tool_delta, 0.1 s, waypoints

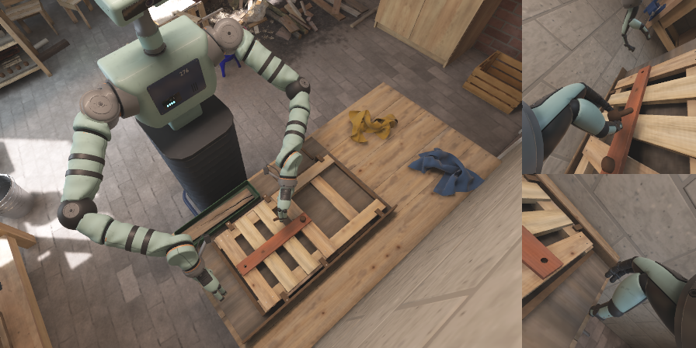R -210 962 138, 0 100 0, 62 0 -79, 56, tips 12 5 105, 20 74 106, 6 74 105. L 6 952 359, -6 95 -30, 7 31 95, 9, tips 13 -24 104, 13 -53 105, 5 -38 53. Base. Camera 1085, -6 87 49, 100 7 0

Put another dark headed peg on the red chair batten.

R500500500501500500501t500500500i500500500m500500500 L518476507502487518491t501490497i501510497m500500500 B500500500
